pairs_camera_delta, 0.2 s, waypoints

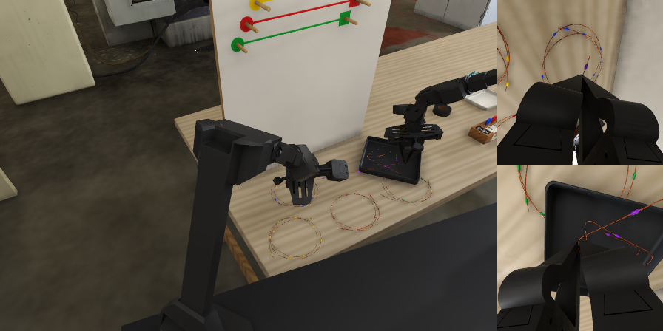R 470 -19 992, 5 77 64, -100 7 -1, 1. L 125 48 904, 2 29 96, -2 -96 29, 0. Camera 1476, -5 -74 -67

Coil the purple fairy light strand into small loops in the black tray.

R: position x=+16 y=-10 z=+9 rotation rx=-0.7 ry=-15.8 rz=-12.6 grip=+1 | L: position x=+22 y=-4 z=+5 rotation rx=+1.2 ry=+1.2 rz=+0.9
